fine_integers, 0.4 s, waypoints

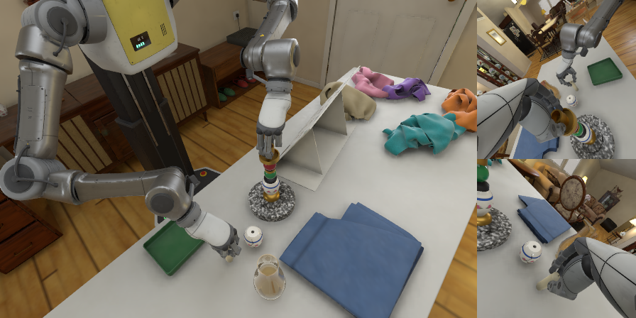R 594 -366 865, 0 0 -100, 99 10 0, 14, tips 16 33 134, 26 62 135, 6 64 135, -11 47 61. L 614 -126 1033, 1 1 -100, -22 98 1, 22, tips 15 -31 134, 26 -69 135, 7 -69 135, -11 -45 61. Camera 848 -564 1492, -44 56 -70, 85 51 -12
59449,-36564,86456,21045,23312,-15,1377,1564,3293,13425,2562,6170,13510,645,6410,13514,-1077,4672,6081,61377,-12585,103316,-3468,31157,146,2216,1536,-3095,13384,2564,-6923,13503,719,-6939,13510,-1080,-4499,6115

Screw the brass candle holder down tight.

59462,-36566,86460,21041,23319,-14,0,1268,4112,13217,2505,5810,13428,626,6066,13432,-1076,4680,6083,61483,-12673,103355,7731,30455,67,733,1584,-4385,13084,2464,-6281,13329,691,-6248,13276,-1079,-4602,6063
